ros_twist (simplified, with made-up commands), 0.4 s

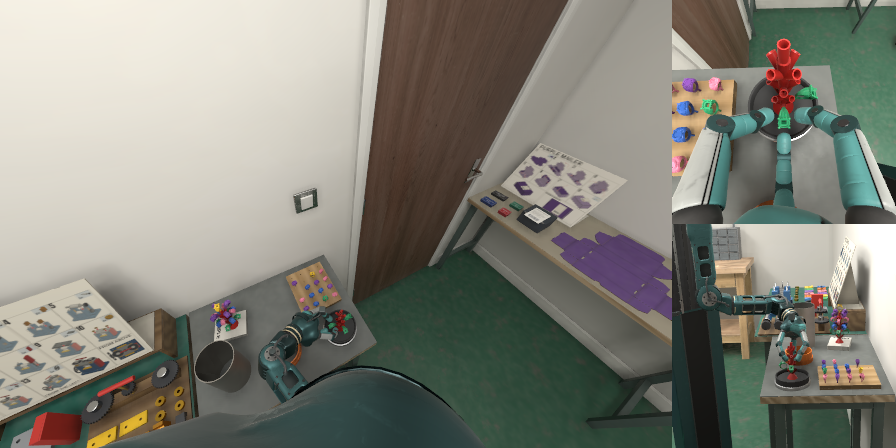R 357 143 73, 49 -48 -73, -87 -37 -34, 30, tips 0 -23 152, 20 12 152, -21 12 152. Base. Head 20 47. Camera 105 27 880, 64 23 -73, 34 -94 0

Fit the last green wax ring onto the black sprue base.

twist: {linear: {x: -0.011, y: 0.013, z: 0.018}, angular: {x: 0.00, y: 0.00, z: 0.00}}
gripper: {position: 0.030}
thumb: {thumb_x: 0.000, thumb_y: 0.000, thumb_z: 0.000}
index: {index_x: 0.000, index_y: 0.000, index_z: 0.000}
middle: {middle_x: 0.000, middle_y: 0.000, middle_z: 0.000}
cmd_vel: {linear: {x: 0.000, y: 0.000}, angular: {z: 0.000}}
head: {pan: 0.00, tilt: 0.00}
